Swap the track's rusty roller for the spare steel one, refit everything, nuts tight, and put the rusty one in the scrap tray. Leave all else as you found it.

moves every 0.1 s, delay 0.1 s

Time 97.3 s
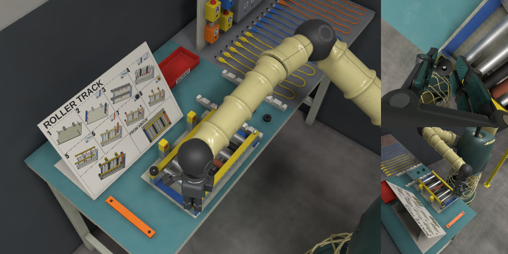C555 R505768378500600500542500591034e588694463

R501499500500555500500e509476485
R500500500500555500500e510475484
R500500499500555500500e510475482
R500499499500555500500e510475480
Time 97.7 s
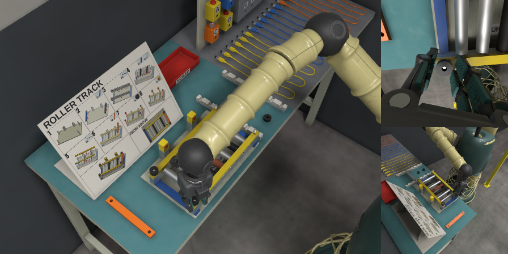C555 R505768378500600500595500531034e592684456

R500499500500555500500
R500499500500552500500e511476478
R500499500500534501500
R500500500500513501500
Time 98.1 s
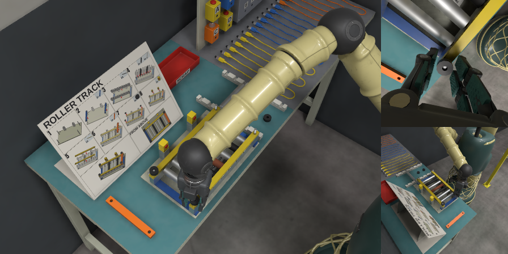C555 R505768377500600500589500455034e596674447

hold
hold
R500499499500499500480
R500500500
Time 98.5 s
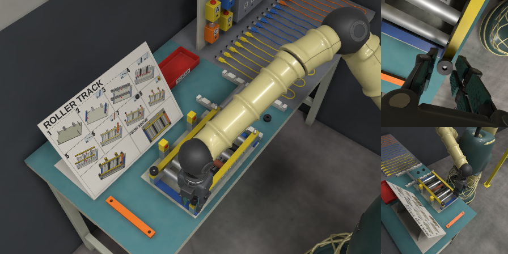C555 R505768378500600500587501450034e597674447

R500500500
hold
R500500500500498500500
R500500500500479500500e495511512
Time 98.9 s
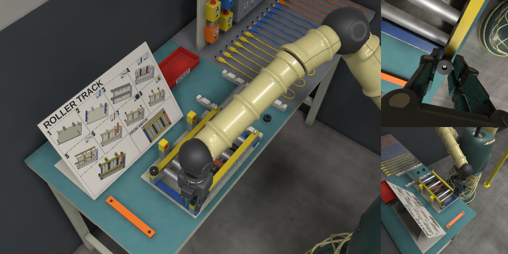C555 R505768378500600500587500451025e597674447

R500500500500457500500
R500500501500447500500e489526524
R500500501500445500500e488529524
R499500501500445500500e489528521
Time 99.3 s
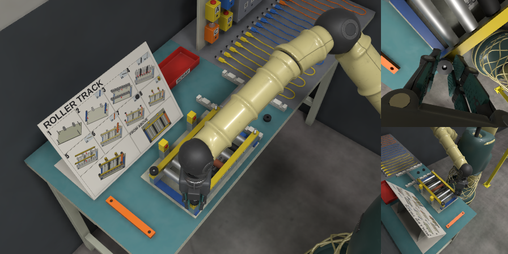C555 R505768377500600500599500511025e592684457

R499500501500445500500e489526518
R499500501500445500500e490526517
R499500501500444500500e490525514
R499500501500445500500e491524512
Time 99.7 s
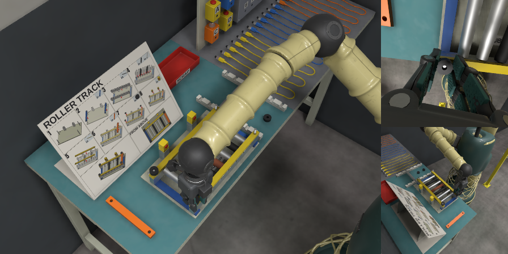C555 R505768377500600500558500581025e588695464

R499500501500447500500e491523511
R499500501501447500500e492522510
R499500501501447501500e493521509
R499500501500447501500e493521508
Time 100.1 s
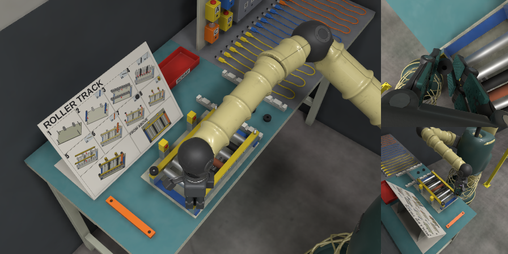C555 R505768377500600500481500598025e585704468

R499500501500447500500e493520506
R499500501501448501500e494519506
R499500501500448501500e494519505
R499500501500447500500e494519505
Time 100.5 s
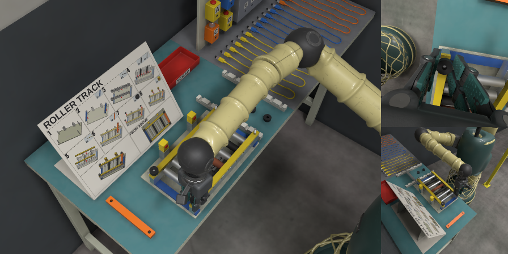C555 R505768377500600500417500556025e582713471

R500500501500447501500e494517504
R500500501500447501500e495517504
R500500501500447500500e495517503
R500500501500447500500e495516502
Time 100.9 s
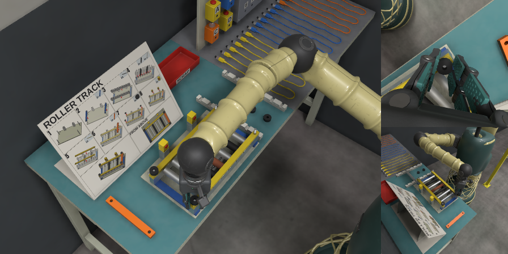C555 R505767377500600500402500479025e579720472

R500500501500447501500e496515503
R500499501500447501500e496515502
R500499501500447501500e496515502
R500499501500448500500e496514501
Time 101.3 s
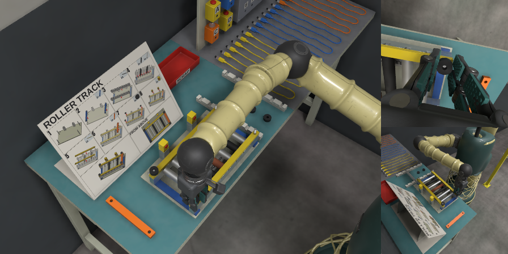C555 R505767377500600500447500415025e577727473

R500499501500448500500e497512501
R500499501500447501500e497512501
R500500501500448500500e497512501
R500500501500450500500e497510500
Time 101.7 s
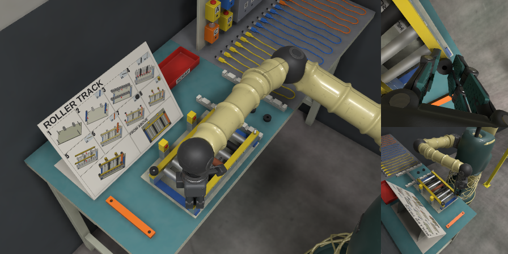C555 R505767377500600500523500403025e576732473

R500500501501466500500
R500500501501487500500
hold
hold
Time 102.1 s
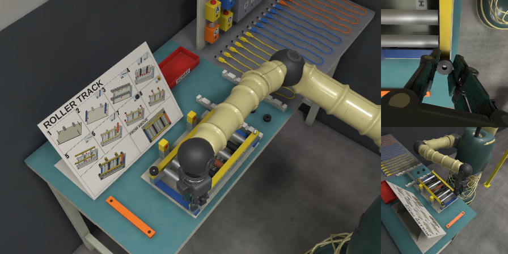C555 R505767377500600500558500419025e575734473

R497489499500509500500e503478495
R494479496500519500500e504466490
R488481490501533501500e500471485
R484493486500545501500e495481481
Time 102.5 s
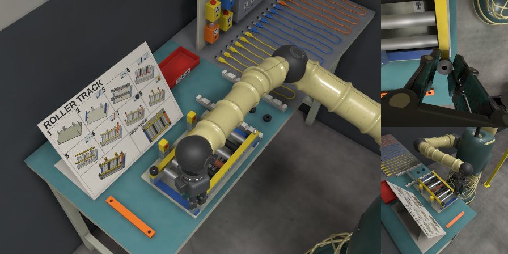C555 R503762376500600500541500409025e576724469

R483500485500550500500e494485480
R484501485500550500500e494487480
R484506484500550501500e493490480
R484514485500548501500e493494482
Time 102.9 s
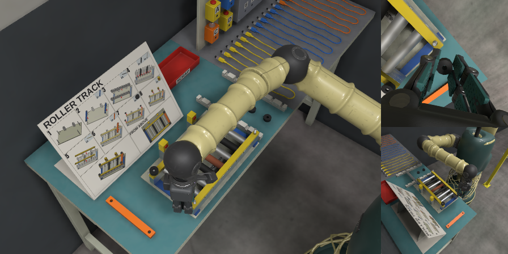C555 R496762370501600500469500405025e573718460

R488526489500537501500e493503489
R493536494500523501500e494511497
R497541498500511500500e495517502
R499538499e497516504
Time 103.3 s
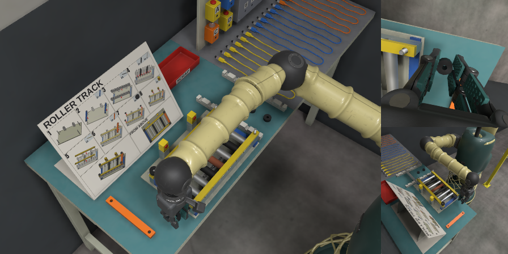C555 R491774366500600500428500430025e570722457

R501529499e497515504
R501517500e499508503
R500508500e500504502
hold
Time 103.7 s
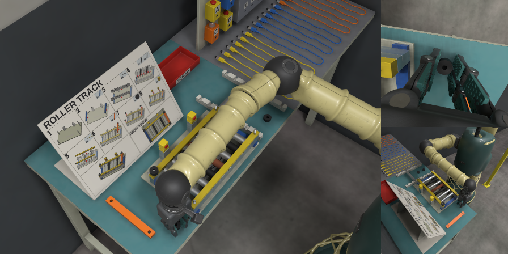C555 R491785366500600500427500431025e569726458

hold
R500502500500500500517
hold
hold
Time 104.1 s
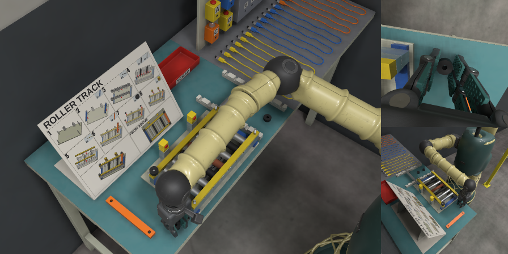C555 R491786366500600500427500431040e569726458

hold
R500491499
R500475499
R500461500e505482497
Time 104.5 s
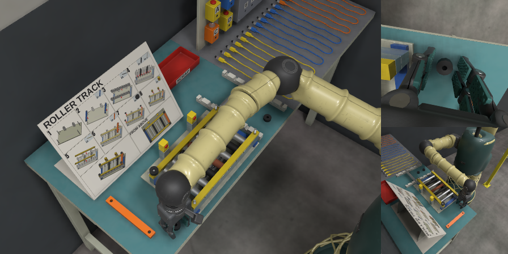C555 R491783365500600500427500431042e570723457

R501454501e505481496
R506456506500506500503e509479501
R513460514500515500500e516476511
R523470525499524500496e523477524
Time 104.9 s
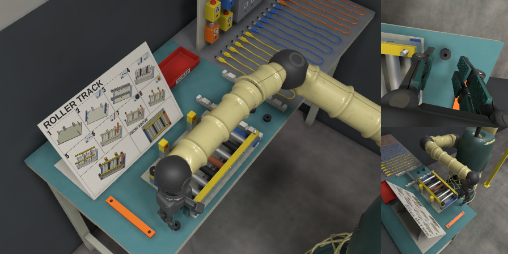C555 R493764367500600500423500436045e574714458

R530484535500532500500e529481535
R535495539500537499493e533484540
R536500540499539499500e536485540
R536500540500539499500e538486538
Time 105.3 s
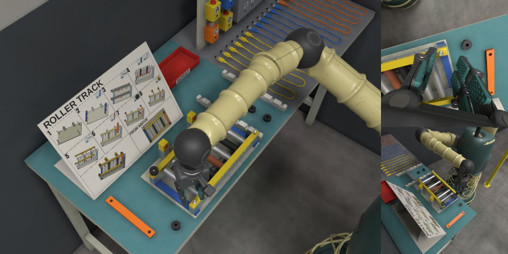C555 R506758382499600500402499480038e588706475

R536500540500539499500e540486536
R536501540500539499496e542486534
R536502540500539499500e543488532
R530507533500533499500e536493526
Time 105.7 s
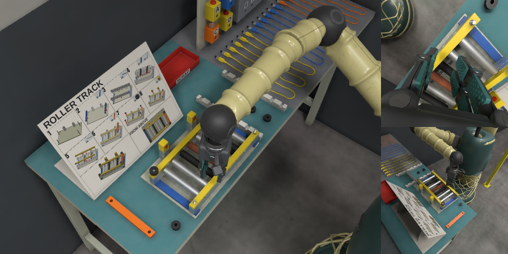C555 R522758400499600500408499538034e606700490

R519517522500521499500e521500517
R509519510500511499500e508504509
R503510503
hold
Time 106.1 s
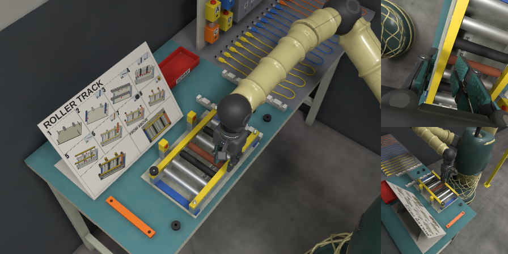C555 R529764408500600500422500562034e612701495

hold
hold
R500507500
R500513499
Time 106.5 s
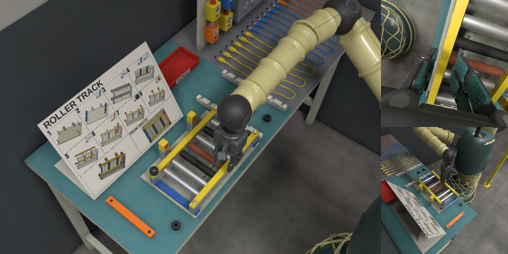C555 R529764408500600500422500562034e612701495

R500515499
R500513499
R500510499
R500506500
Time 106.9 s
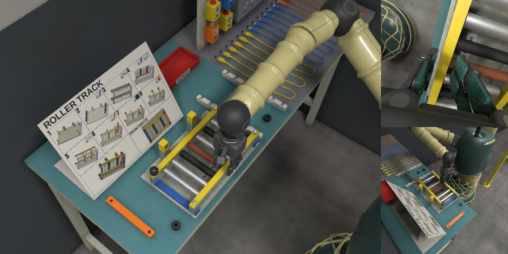C555 R529770408500600500422500562034e611703495

R500503500
hold
hold
R500500500500500500475
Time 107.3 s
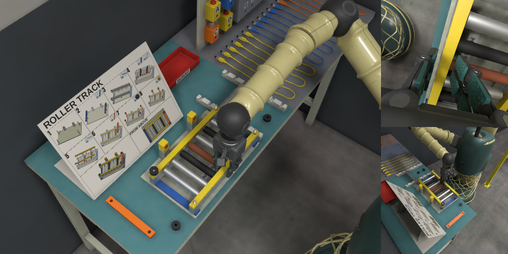C555 R529772408500600500422500562034e611703496

hold
hold
hold
hold
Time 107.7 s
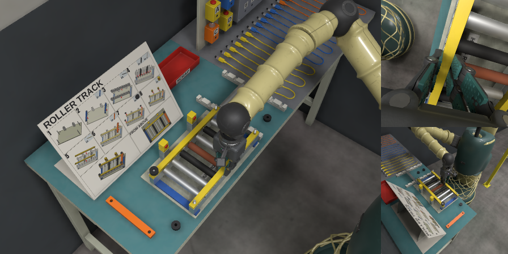C555 R529772408500600500422500562017e611703496

hold
R500491500e500500500
R500482500e502496499
R500478499e504492498
R499478498e503490496
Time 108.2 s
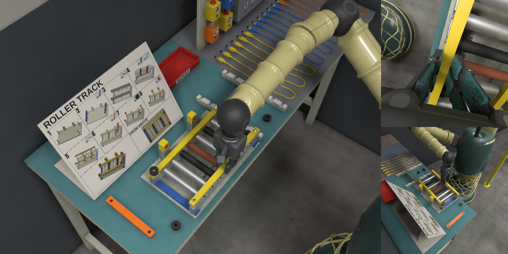C555 R529766408500600500422500562017e612701495

R492477493500505500500e497488489
R483476487500511500500e489486481
R471483475500519500500e477485469
R461494467500526500500e468486460
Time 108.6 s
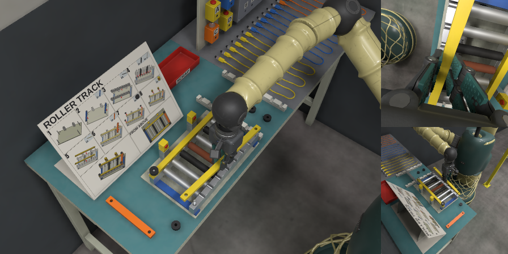C555 R522757402500600500433500574017e607696487

R456500465500529500500e465489455
R455500465500529501500e466491453
R456499465500529501500e468493452
R455499464500529501500e469495451
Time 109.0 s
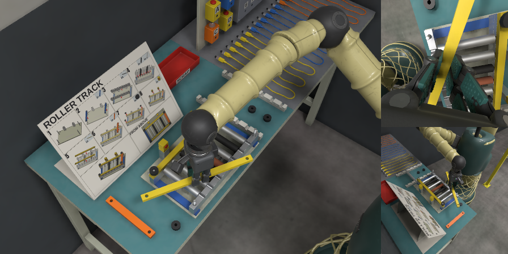C555 R503757387501600500472500596017e592692467

R455500464500529501500e470498449
R455500465500529501500e472501447
R456500465500530501500e473504446
R456500465500530501500e474507444
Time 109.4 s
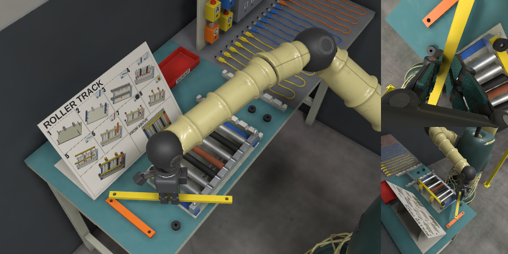C555 R483757371502600500516500599017e579693443

R455500464500529502500e474511442
R456502466501528502500e476517441
R463510471501525501500e479521449
R471521477500519501500
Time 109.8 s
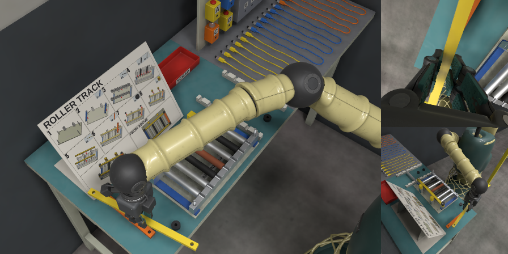C555 R465759357501600500555499584017e568700418

R484533488500511501500
R495542497
R500544501e494515510
R500541501e495516511
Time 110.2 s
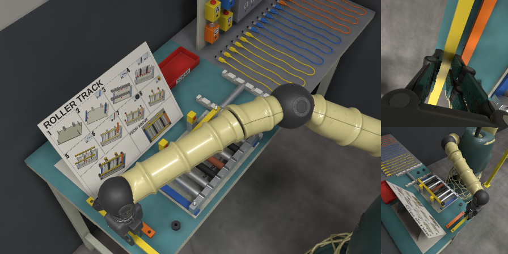C555 R461775354500600500563499578017e564708415

R500532500
R500520500
R501508500
hold
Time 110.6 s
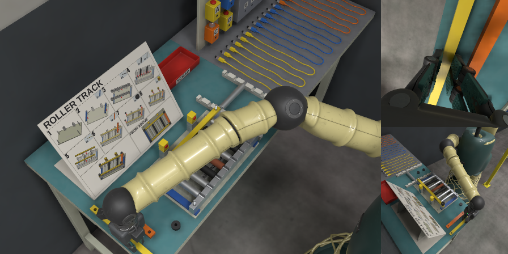C555 R461785353500600500562500578018e563711416

R500500500
hold
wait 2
R500500500500500500516
hold
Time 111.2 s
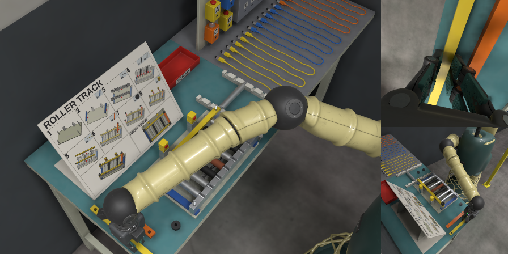C555 R461785354500600500562500578018e563711416

hold
hold
R501491500
R501476500
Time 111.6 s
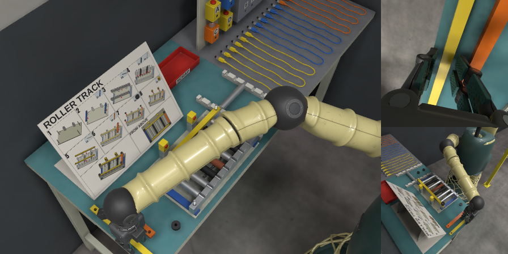C555 R461785354500600500562500578034e563711416

R501462500e505488497
R501456500e506487496
R504457506e509482501
R511460514e514478513
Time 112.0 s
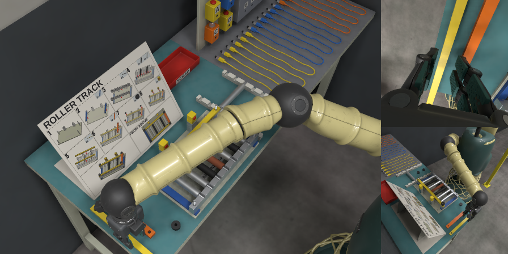C555 R461769354500600500562500578034e566704415

R520470525500500500503
R527484535
R532494539e524478549
R533499540499500499495e525483551
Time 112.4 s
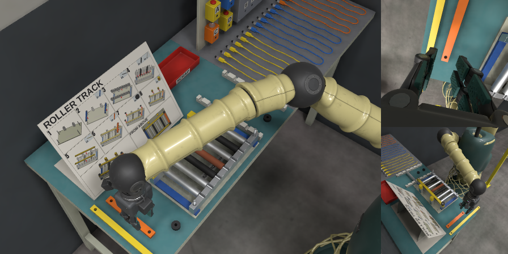C555 R471758366499600501562500578037e575693431

R533500541499500499494e527484548
R533500541e528486545
R533499541e529488543
R533500542e530490542
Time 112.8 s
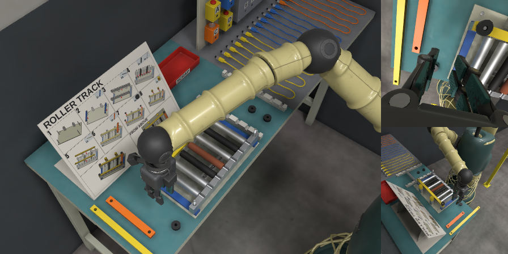C555 R485758383499600500562501578031e587686451

R533501542e531491540
R533501541e532493539
R533501541501500499503e532495537
R533500541501500499503e534496536
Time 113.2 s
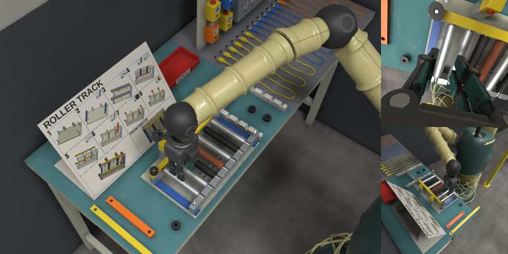C555 R499758401499600500562501578031e602683469

R532502540500500499494e533498534
R530505538e532500532
R522512528e522504524
R510522512e506507513
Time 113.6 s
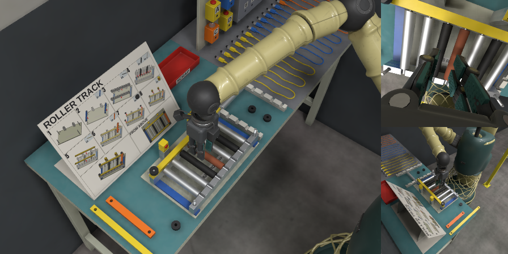C555 R513760418499600500562501578028e615683482

R501522502e496507504
R499512500
hold
hold
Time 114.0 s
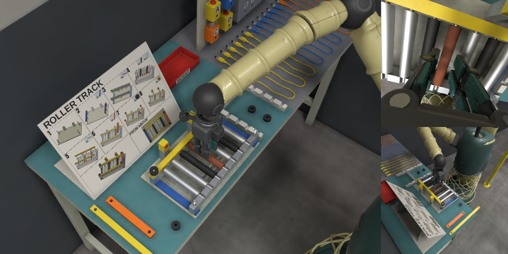C555 R514767420500600500562500578028e614685483

R500500499
R500505499
R500514499
R500519500
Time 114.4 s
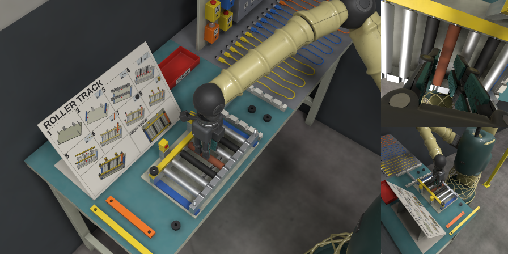C555 R514768420500600500562500578028e613685483

R500519500e496508503
R501515500e497507504
R501510500e498504502
R500504500
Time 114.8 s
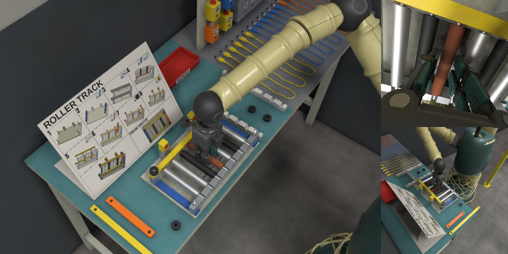C555 R514776420500600500562500578028e611688484

hold
R500500500500500500484
hold
hold
